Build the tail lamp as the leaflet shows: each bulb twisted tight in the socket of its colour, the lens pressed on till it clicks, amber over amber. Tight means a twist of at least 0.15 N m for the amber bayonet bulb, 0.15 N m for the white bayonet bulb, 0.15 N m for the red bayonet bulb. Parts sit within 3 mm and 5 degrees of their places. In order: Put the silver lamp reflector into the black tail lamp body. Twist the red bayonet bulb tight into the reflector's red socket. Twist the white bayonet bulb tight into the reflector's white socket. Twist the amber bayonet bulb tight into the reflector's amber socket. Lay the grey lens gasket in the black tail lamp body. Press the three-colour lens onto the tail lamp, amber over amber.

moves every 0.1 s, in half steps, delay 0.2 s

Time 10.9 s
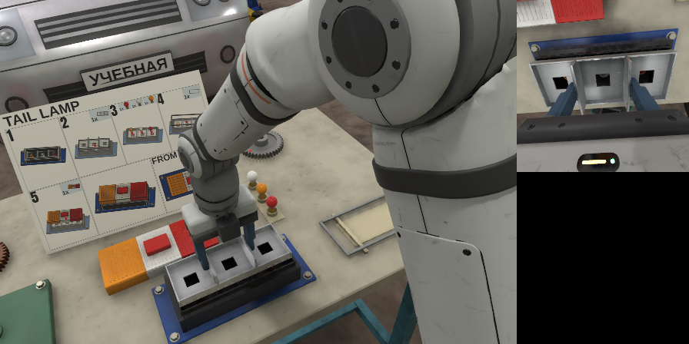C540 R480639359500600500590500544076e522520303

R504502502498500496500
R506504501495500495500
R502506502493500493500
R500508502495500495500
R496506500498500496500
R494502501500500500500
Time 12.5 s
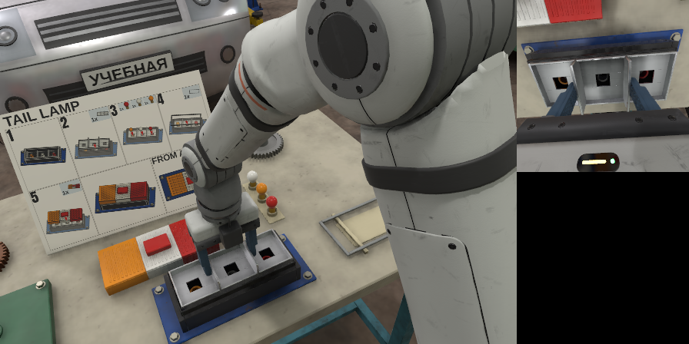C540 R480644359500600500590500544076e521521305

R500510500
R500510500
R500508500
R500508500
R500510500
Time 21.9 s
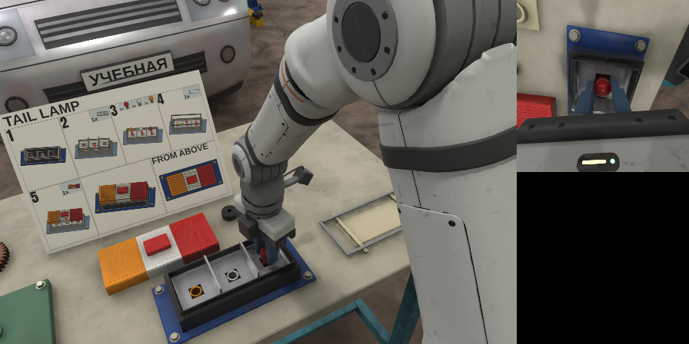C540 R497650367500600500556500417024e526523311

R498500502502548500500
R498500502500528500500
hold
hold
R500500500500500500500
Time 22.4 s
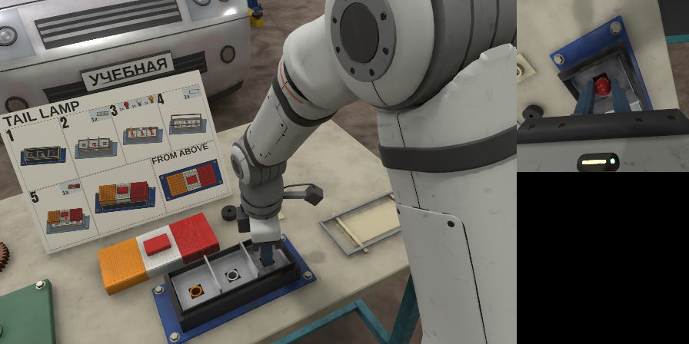C540 R497650367500600500507500400024e525523311

hold
hold
hold
R500500500500500500514
hold
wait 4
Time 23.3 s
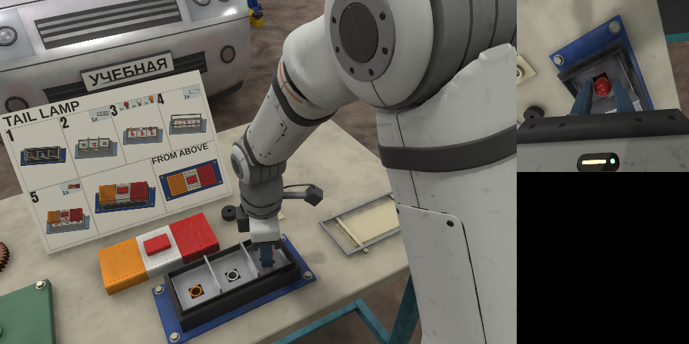C540 R497650367500600500507500400035e525523311

R498478502500502500500
R499454510
R495430529
R492422553
R488438580500498500500
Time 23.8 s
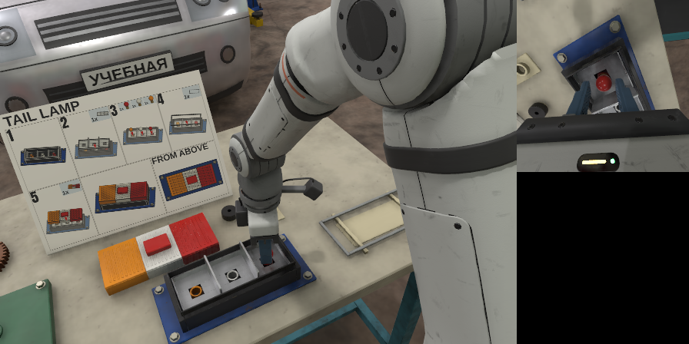C540 R496645368500600500506500400038e527521309

R486464600500496500500
R485486611500494500500
R484496613500492500500
R486500613500492500500
R484504613500494500500
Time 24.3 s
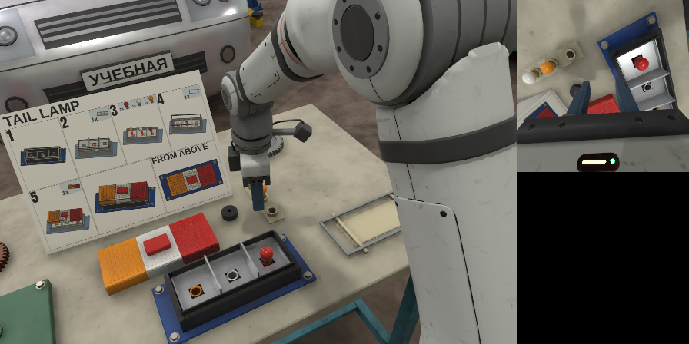C540 R493632390500600500508500400038e526525317

R485512611502494502500
R485522605502494502500
R488542586502492500500
R492558563502492500500
R496552533
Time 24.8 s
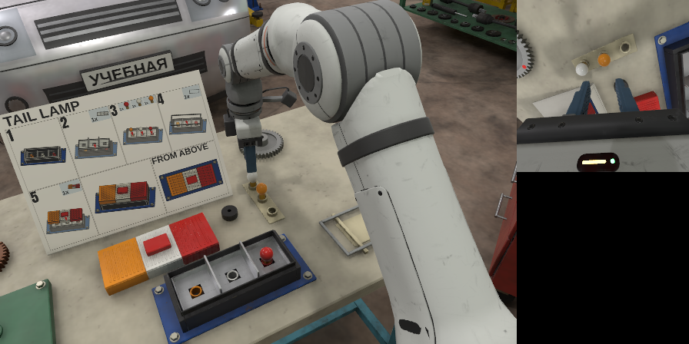C540 R489634419500600499514499401038e521543338

R497536512502496500500
R498516500
R500506498
hold
hold
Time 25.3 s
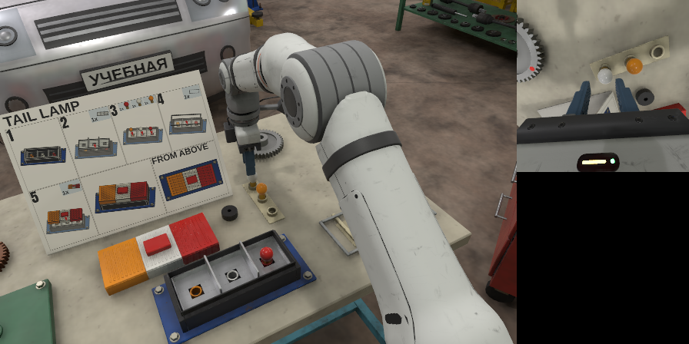C540 R488645428501600500519500402038e518554346

R506510497
R512522497
R510530497
R504530500
R500522500
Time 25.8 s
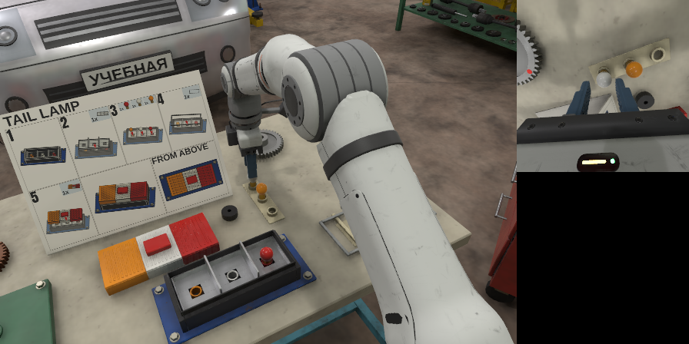C540 R489647428500600500519500402038e519554347

R500514498
R500506498
hold
R500500500500500502482
R500500500
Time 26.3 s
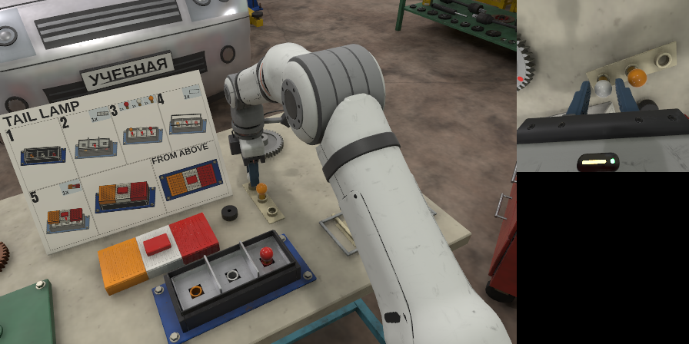C540 R490652427501600500519500402038e519556348

hold
hold
hold
hold
hold
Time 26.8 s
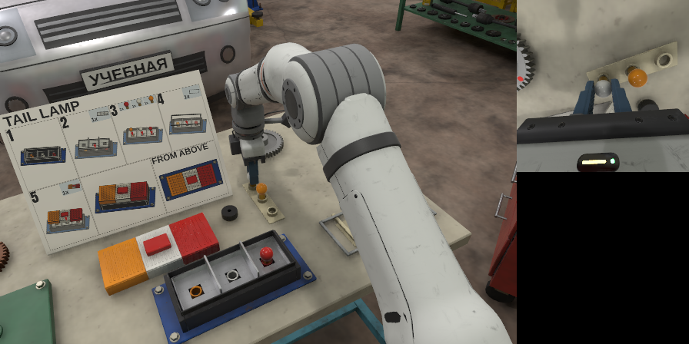C540 R490653427500600500519500402024e519555348

R500498500500500500494
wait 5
R500478500
R500454498
R499434494
R499426488500498500500
R497426474498488498500
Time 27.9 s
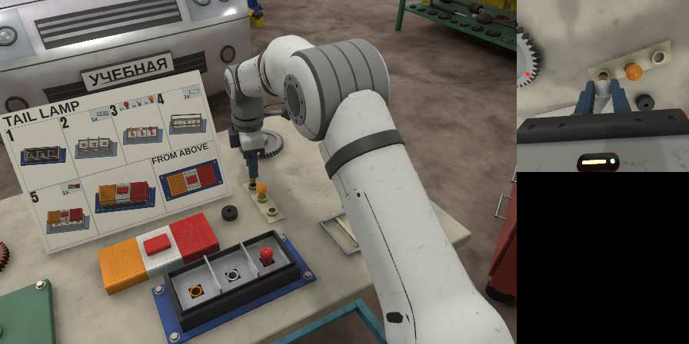C540 R490646427500600500519501402024e519553346

R495432460498476498500
R491446445500456500500
R492460431500440500500
R491476423500428500500
R488488421498422500500
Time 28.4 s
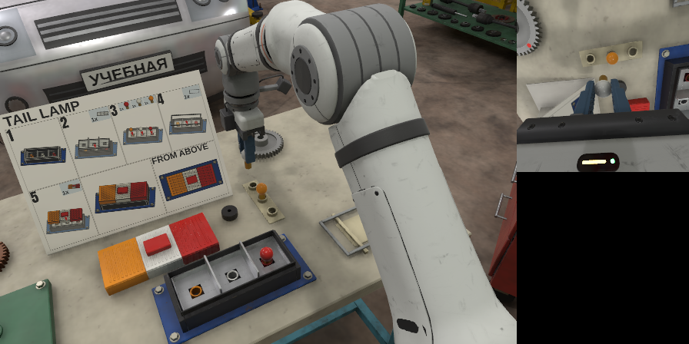C540 R488629417500600500543500410024e521542337

R488496421498420500500
R488498419498420500500
R490500419498420500500
R490500419500420500500
R490500419500420502500
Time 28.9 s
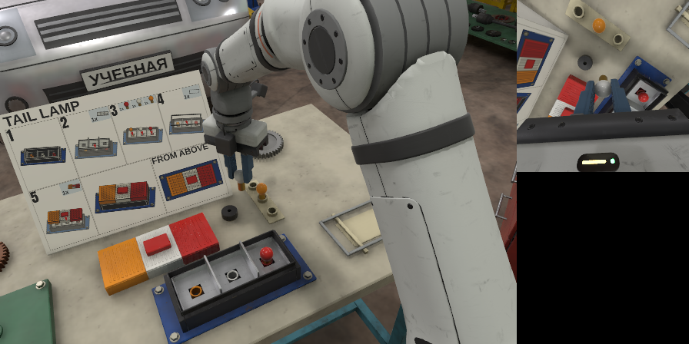C540 R485627396500600500592500461024e522529322

R488498419498422500500
R488502419498432500500
R488510421498444500500
R491524425500460500500
R492538434500476500500
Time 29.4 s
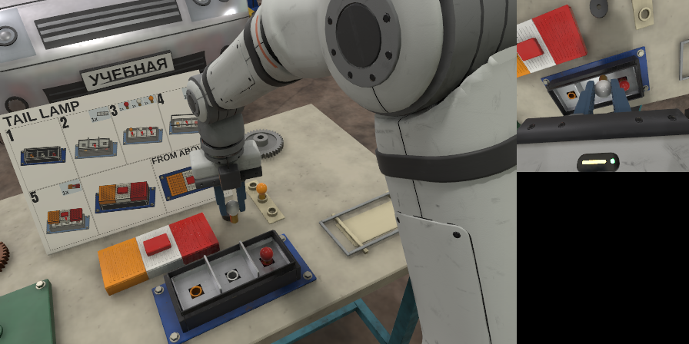C540 R482628374500600500596500529024e524521308

R494554448498488500500
R496564464
R498556482500500500500
R499536492
R500516496
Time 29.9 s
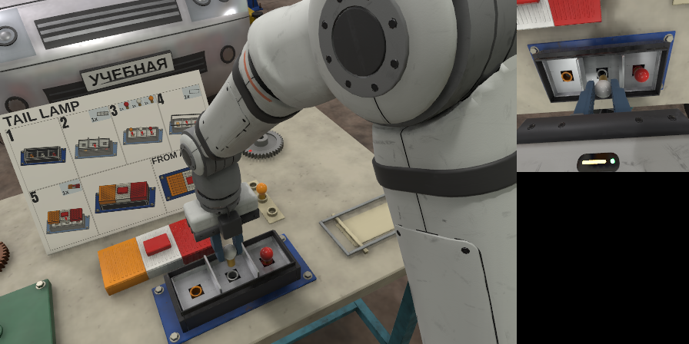C540 R480641360500600499590500544024e522520303

R500506500
hold
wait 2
R500502500
R500508500
R502512500
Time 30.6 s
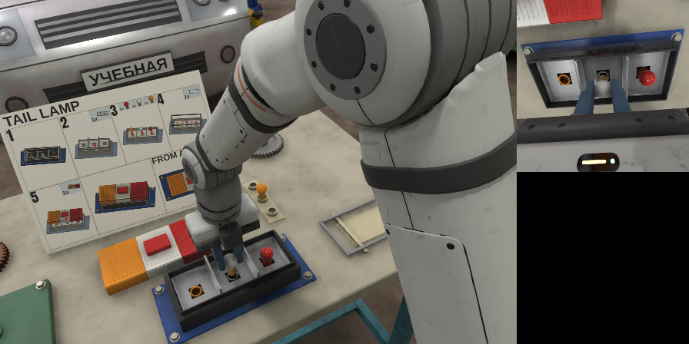C540 R480644359500600500590500544024e520521305

R500510500
R500510500
R500510500
R502512500
R500512500
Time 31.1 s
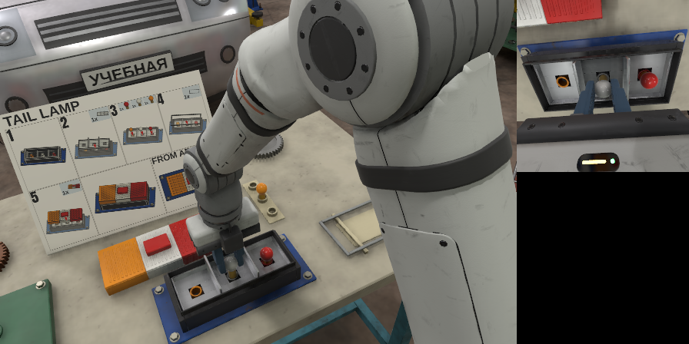C540 R480646359500600500590500544024e520522307

R500512500
R500510500
hold
hold
R502500500500534500500
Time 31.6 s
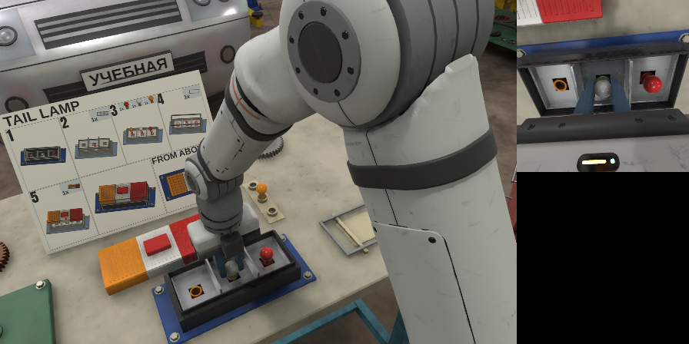C540 R480650359500600500590500544024e518523308

R502500500500570500500
R502500500500592500500
R502500500500604498500
R502500500500610498500
R502500500500610498500
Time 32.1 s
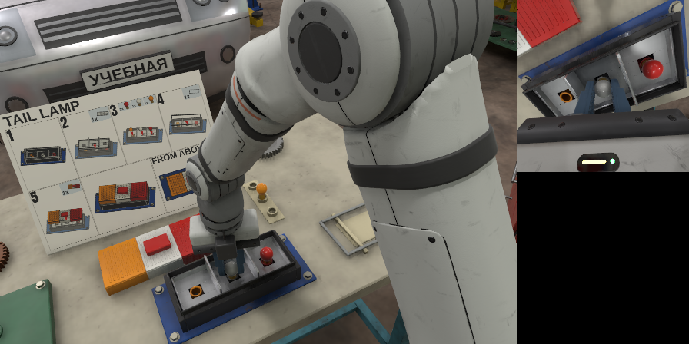C540 R480650359499600500600501502024e518523308

R500500500500610498500
R500498500500608498500
R500498498500596498500
R500498500500582498500
R500498500500564498500
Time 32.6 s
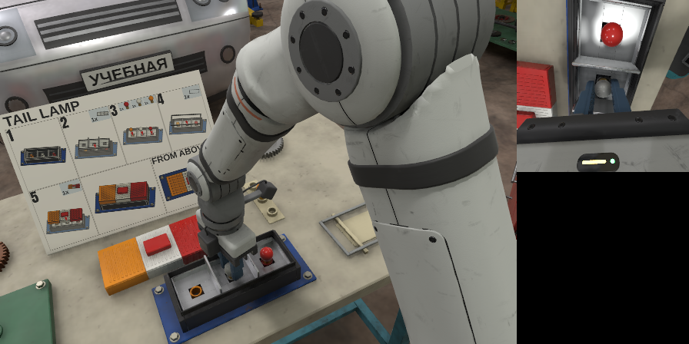C540 R481650359500600500555500416024e518523308

R500498500500548500500
R498498500500528500500
hold
hold
R498498502502502502514
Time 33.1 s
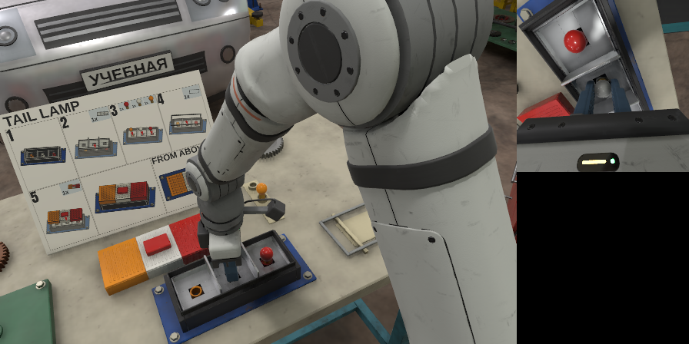C540 R481650359501600499506499400024e518523308

hold
hold
R500500500
hold
hold
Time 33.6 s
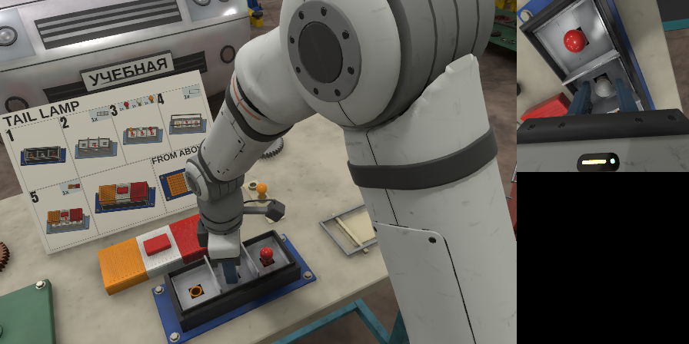C540 R481650359500600500505500400038e518523308

R500478502
R503454508
R507432525
R512424549500498500500
R517440574498488500500
R521462592498476500500
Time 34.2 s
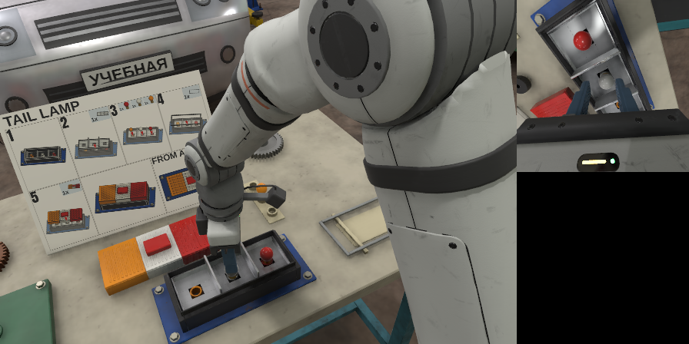C540 R481641362500600500505500400038e522521305

R523484602500458500500
R525496604500440500500
R525500604500430500500
R525502606502426502500
R525510604502422502500
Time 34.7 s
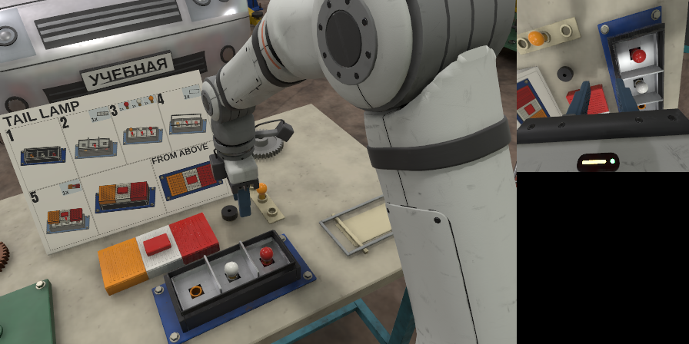C540 R487632386500600499535499406038e524525315

R524522600502424500500
R518544582500432500500
R513558559500444500500
R508552531502462500500
R503534512502476500500
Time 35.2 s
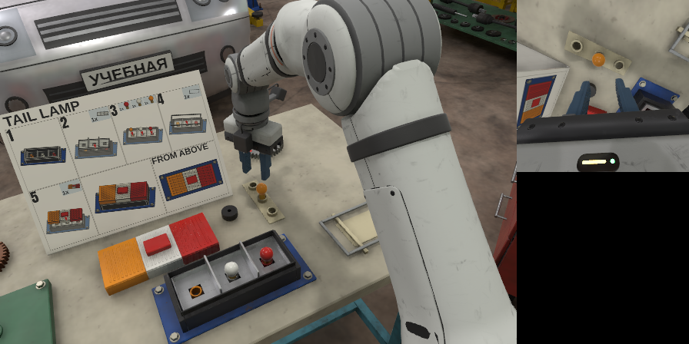C540 R493637412500600499586500449038e523538334

R500516500
hold
hold
hold
hold
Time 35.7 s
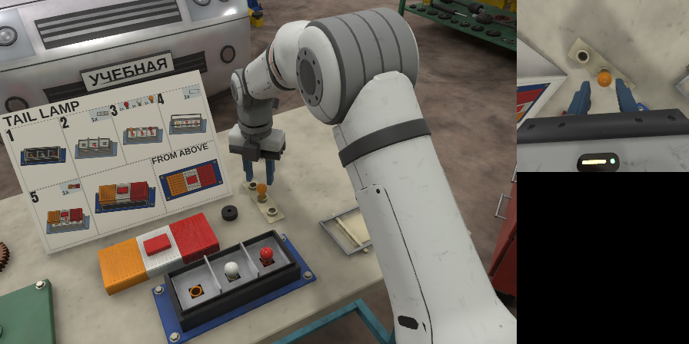C540 R494645416500600500595500467038e522543339

R502512498
R504522498
R504530500
R502528500
R500522500
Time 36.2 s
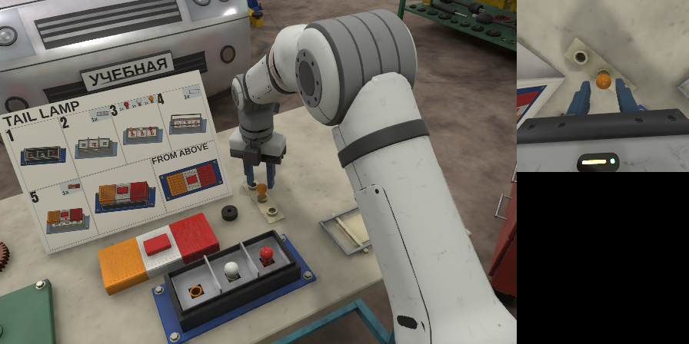C540 R495648416500600500594500467038e522544339

R500512500
R500506498
hold
hold
R500498500500500502482
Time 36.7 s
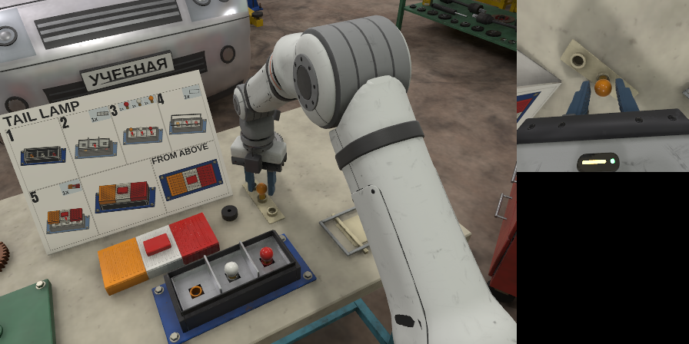C540 R495653416500600500594500467038e522546341

hold
R502500500500500500500
hold
R500500500
hold
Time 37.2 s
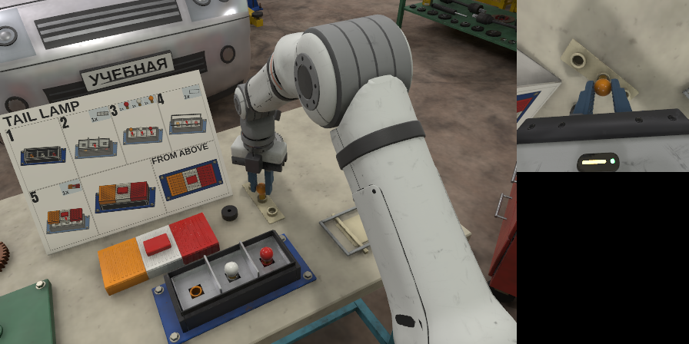C540 R495652416500600500594500467025e522546341

R500500500500500500493
hold
hold
R500500500500500500504
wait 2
R500478500
R500454498
R497428492
R492416487500498500500
R484418470500488500500
R478428452500478500500
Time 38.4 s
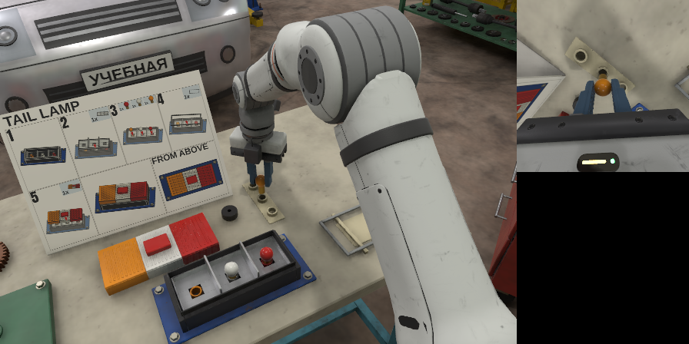C540 R495644415500600500594500467025e523542338

R470448433500472500500
R464468424500468500500
R462486416498466500500
R461494414498466500500
R461498414500468500500
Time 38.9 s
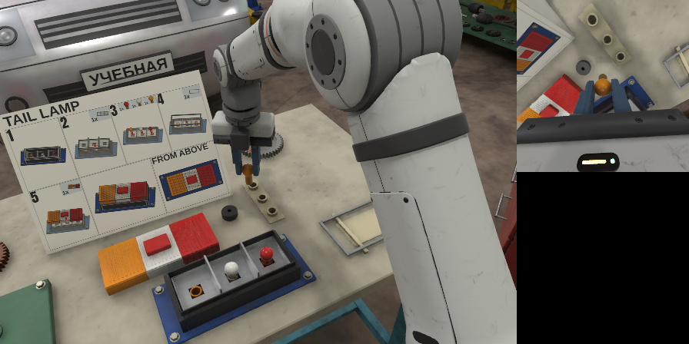C540 R488627401500600501599500487025e523530324

R460498416500468500500
R459500414498468500500
R459500414498466500500
R461502414500466500500
R462506416500468500500
